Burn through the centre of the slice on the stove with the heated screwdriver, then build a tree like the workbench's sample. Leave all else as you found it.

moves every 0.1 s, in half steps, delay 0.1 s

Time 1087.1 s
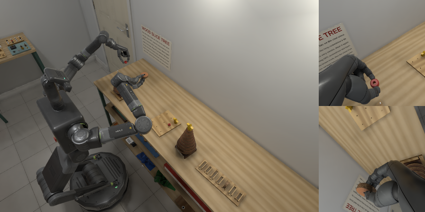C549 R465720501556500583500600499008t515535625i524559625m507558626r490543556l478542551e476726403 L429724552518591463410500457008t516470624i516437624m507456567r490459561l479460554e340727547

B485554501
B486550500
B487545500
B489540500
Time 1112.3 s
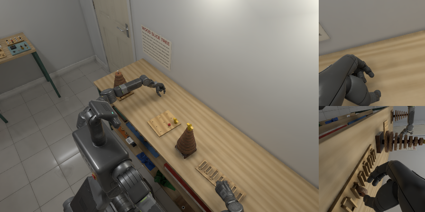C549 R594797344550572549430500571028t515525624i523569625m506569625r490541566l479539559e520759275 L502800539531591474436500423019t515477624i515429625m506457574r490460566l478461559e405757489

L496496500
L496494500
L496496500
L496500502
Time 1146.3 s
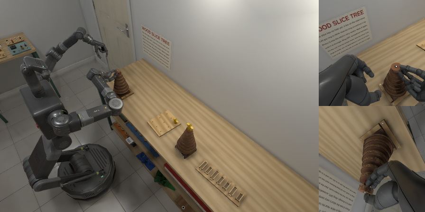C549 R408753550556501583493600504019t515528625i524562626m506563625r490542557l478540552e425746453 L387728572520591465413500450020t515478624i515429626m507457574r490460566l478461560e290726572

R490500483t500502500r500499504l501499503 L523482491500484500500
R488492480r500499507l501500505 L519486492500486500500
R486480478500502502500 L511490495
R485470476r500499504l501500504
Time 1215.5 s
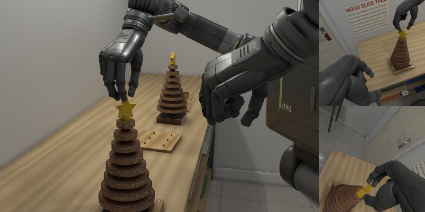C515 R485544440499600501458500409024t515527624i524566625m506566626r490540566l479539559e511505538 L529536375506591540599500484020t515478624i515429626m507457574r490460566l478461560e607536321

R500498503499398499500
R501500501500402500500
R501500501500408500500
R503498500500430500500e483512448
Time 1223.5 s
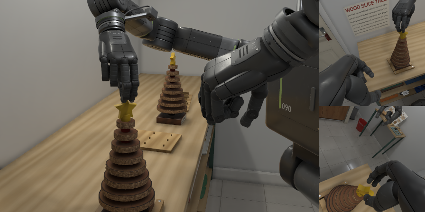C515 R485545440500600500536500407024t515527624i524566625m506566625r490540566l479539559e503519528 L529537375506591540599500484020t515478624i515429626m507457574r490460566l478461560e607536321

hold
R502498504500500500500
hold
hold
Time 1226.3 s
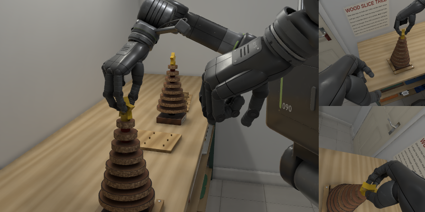C515 R485551440500600499425500433008t515536624i524559625m506560625r490542557l478541552e510505537 L529536375506591540599500484020t515478624i515429626m507457574r490460566l478461560e607536321

hold
hold
hold
R503498503500536500500
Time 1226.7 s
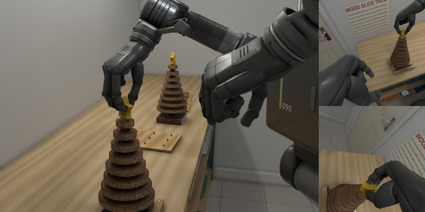C515 R484551440500600500423500436008t515536624i523559625m506560625r490542556l478541551e510504536 L529537375506591540599500484020t515478624i515429626m507457574r490460566l478461560e607536321

R503500503500572500500e505458449
R501500501500596500500
R500498503500606500500e507450407
R500498503500604500500
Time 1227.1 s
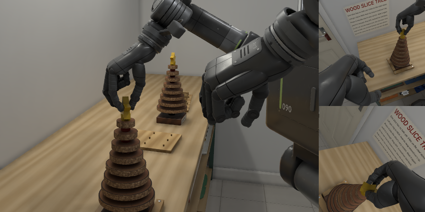C515 R485551440500600500400500493008t514536624i523559625m506560625r490542556l478541551e511495522 L529536375506591540599500484020t515478624i515429626m507457574r490460566l478461560e607536321

R500498503500590500500
R502498504500554500500
hold
hold
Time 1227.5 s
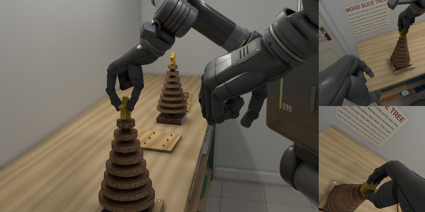C515 R485551440499600500406500535008t514536624i523559625m506560625r490542556l478541551e512492511 L529537375507591540599500484020t515478624i515429626m507457574r490460566l478461560e607536321

R502498504
hold
R501498501500504500500
R500498503499532499500e505492469
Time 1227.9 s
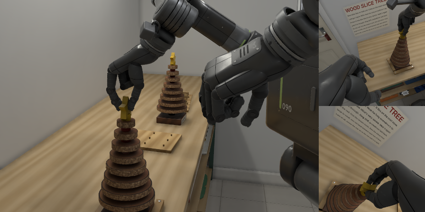C515 R485551440499600500406500535008t514536624i523559625m506560625r490542556l478541551e512492510 L529537375506591540599500484020t515478624i515429626m507457574r490460566l478461560e607536321

R502500504499566499500e514482439
R502498504500592500500e521480418
R501498501500604500500e518494412
R501500501500602500500e520498419
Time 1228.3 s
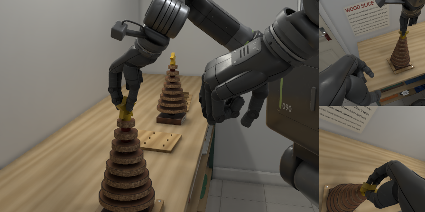C515 R484551440500600499443500582008t514536624i523559625m506560625r490542556l478541551e515489496 L529537375506591540599500484020t515478624i515429626m507457574r490460566l478461560e607536321

R503498503500590500500
R504498504500556500500
R503498506500522500500
hold
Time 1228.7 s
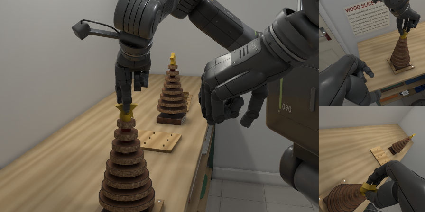C515 R484551440499600500483500599008t514536624i523559625m506560625r490542556l478541551e516491487 L529537375506591540599500484020t515478624i515429626m507457574r490460566l478461560e607536321

hold
R503498503499500499500
Rt503517494i499492497m500492496r500501500
Rt501504499i500498499m500498499r500501500
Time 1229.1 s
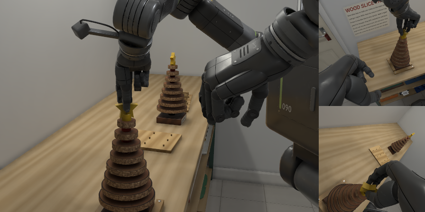C515 R485551440500600500483500599008t514536624i523559625m506560625r490542556l478541551e516491487 L529537375506591540599500484020t515478624i515429626m507457574r490460566l478461560e607536321

Rt500499500i500501500m500501500r500499500
Rt500499500i500501500m500501500r500499500
Rt500499500i500502500m500502500
Rt499499499i500503500m500503500
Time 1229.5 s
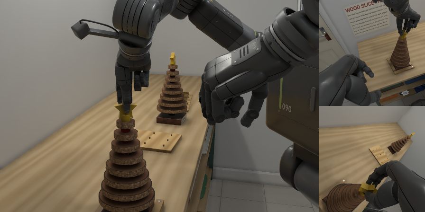C515 R485551440500600499483501599013t514533624i523560625m506561625r490541557l478541551e516491487 L529537375506591540599500484020t515478624i515429626m507457574r490460566l478461560e607536321

Rt500495499i500505500m500505500r500500502l500499501
Rt500494500r500500504l500499504
Rr500499503l500499503
Rt501498501i500502501r500499506l501498503
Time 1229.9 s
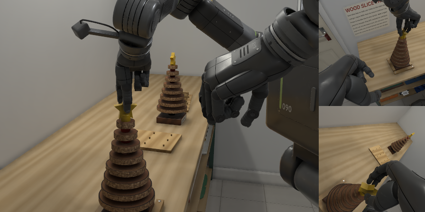C515 R485551440500600500483501599022t514528624i523565625m506566625r490541559l478540554e516491487 L529537375506591540599500484020t515478624i515429626m507457574r490460566l478461560e607536321

R500494503l501498503
R500482503r500500504l501499503
R501472501500490500500r500500502
R503470503500462500500r500500502l500500502e514474517
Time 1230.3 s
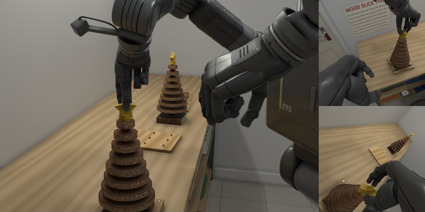C515 R484548440500600499483501599025t515527625i524566626m506567625r490540565l479539558e516490487 L529537375506591540599500484020t515478624i515429626m507457574r490460566l478461560e607536321

R502476504500432500500e514468538
R502486504499412501500e507472559
R502494504499400501500l500501501e500480572
R502498504499398501500
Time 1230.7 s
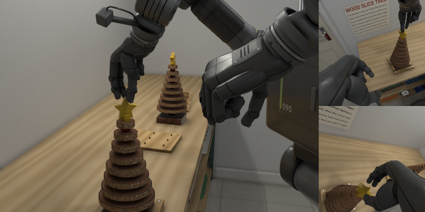C515 R485545440500600499436501577025t515527625i524566626m506567625r490540566l478538559e518485495 L529536375506591540599500484020t515478624i515429626m507457574r490460566l478461560e607536321

R501498501500400500500
R501498501500400500500e489514589
R501498501500398500500
R503498503499398501500
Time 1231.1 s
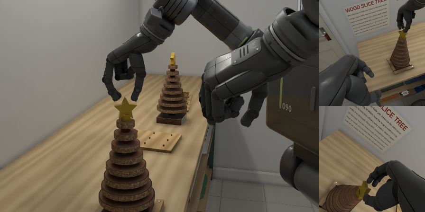C515 R485545440500600500400500504025t515527625i523566626m506567625r490540566l478539560e516487519 L529536375506591540599500484020t515478624i515429626m507457574r490460566l478461560e607536321

R502500504499398501500e488548591
R502498504500398500500
R502498504500400500500
R500500503500400500500
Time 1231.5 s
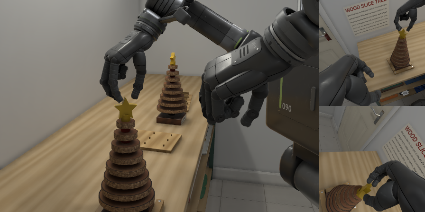C515 R485545440500600500424500436025t515527625i523566626m506567625r490540566l478539560e513498535 L529536375506591540599500484020t515478624i515429626m507457574r490460566l478461560e608536321

R499500501500402500500
R499498501500402500500e470578508
R500498503499404499500
R500500503499408499500
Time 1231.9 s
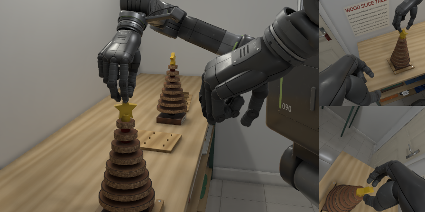C515 R485545440500600500484500401025t515527625i523566626m506567625r490540566l478539560e508513537 L529537375506591540599500484020t515478624i515429626m507457574r490460566l478461560e607536321

R501498501499420501500e478530462
R503498503499452501500
R503498503499480501500
hold
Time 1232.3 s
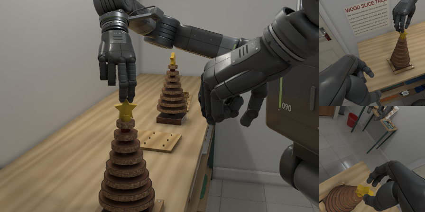C515 R485545440500600499521499402025t515527625i523566626m506567625r490540566l478539560e505517533 L529537375506591540599500484020t515478624i515429626m507457574r490460566l478461560e608535321

hold
hold
hold
hold
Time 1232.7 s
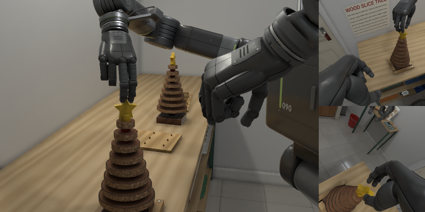C515 R485545440500600499522499402025t515527625i523566626m506567625r490540566l478539560e505517532 L529537375506591540599500484020t515478624i515429626m507457574r490460566l478461560e608535321

R502498504
hold
hold
hold
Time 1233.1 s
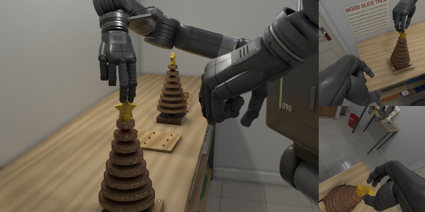C515 R485545441500600499522499402025t515527625i523566626m506567625r490540566l478539560e505517533 L529537375506591540599500484020t515478624i515429626m507457574r490460566l478461560e608535321

R501512501503498500500
R501526501503496500500
R501528501
R503520503t500504500i500496500m500498500
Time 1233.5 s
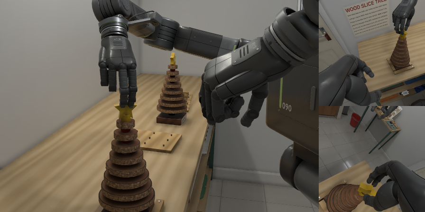C515 R484549440500600501523501403025t515527625i523566626m506567625r490540566l478539560e504519532 L529537375506591540599500484020t515478624i515429626m507457574r490460566l478461560e608535321

R503510503t500506500i500494500m500492500
Ri500493500m500493501
Rt500505500i500493500m500495500
Rt500505500i500499500m500501500
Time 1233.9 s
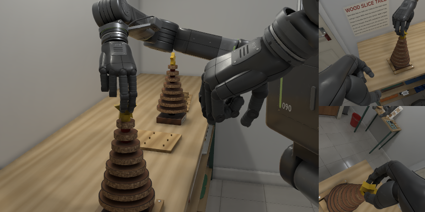C515 R485551440500600500524500403013t515533625i524560626m506561626r490540566l478539560e504520532 L529537375506591540599500484020t515478624i515429626m507457574r490460566l478461560e608535321

Rt500506498i499496498m500496498r500500499l501500499
Rt501515494i498491496m500491496r500500497l501500497
Rt503523490i498485494m500487494
R502498504500506500500t503524489i498485494m499487493r500500497l501500497
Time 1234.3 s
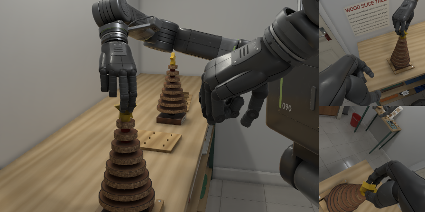C515 R485551440500600501524501403009t515536624i523560625m506560625r490540564l479539558e504520532 L529537375506591540599500484020t515478624i515429626m507457574r490460566l478461560e608535321

R502498504500532500500t503525489i497484494m499487493r500500497l501500498
R502496504500560500500m499487494r500500497l500500498e519470535
R502496504499580501500i497486495m499486494r500500497l500500498
R502498504499590501500r500500497l500500498
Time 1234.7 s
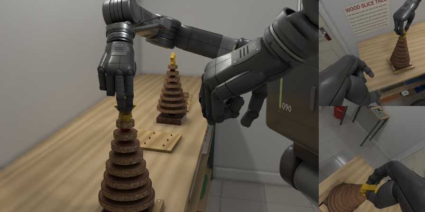C515 R485551440500600501487501401008t513536623i523558625m507560625r490540560l479539555e507515538 L529537375506591540599500484020t515478624i515429626m507457574r490460566l478461560e607536321

R502498504500594500500
R500498503500592500500t507525489r500501498l500501498e517442488
R500498503500588500500
R500498503499580501500
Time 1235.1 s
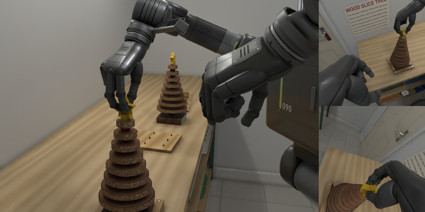C515 R485551440500600501429501430008t513536624i523557625m506561625r490540558l479540552e511504537 L529536375506591540599500484020t515478624i515429626m507457574r490460566l478461560e607536321

R500498503499554501500t507524490i498488495r500501499l500501499
R500498503500524500500
hold
Ri498489496r499501499l500501499
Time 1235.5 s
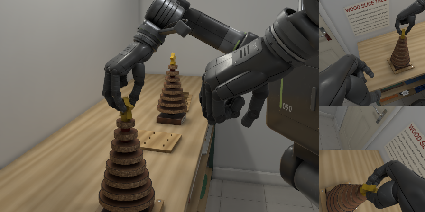C515 R485551440500600500414500449008t513536624i523557625m506561625r490541557l478541552e511501533 L529537375506591540599500484020t515478624i515429626m507457574r490460566l478461560e607536321

hold
R502498504500510500500
R502498504500538500500t508523491r500501499e505474469
R500498503500566500500
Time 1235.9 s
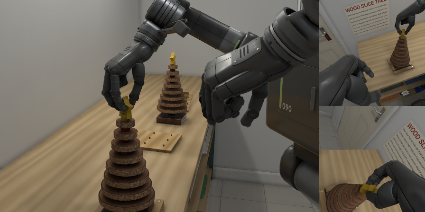C515 R485551440500600500411500454008t513536624i523557625m506561625r490542556l478542551e511501532 L529537375506591540599500484020t515478624i515429626m507457574r490460566l478461560e607536321

R500498503500578500500
R501498501500570500500e506468433
R500498503500542500500t508522491i498491496m500487494
R502498504
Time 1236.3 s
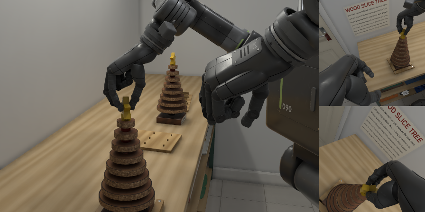C515 R485551440500600500400500501009t513535624i523557625m506561626r490543556l478542551e512494520 L529537375506591540599500484020t515478624i515429626m507457574r490460566l478461560e607536321

Ri499492497
Rt509523491m498486493
hold
R501498501500518500500t509523491
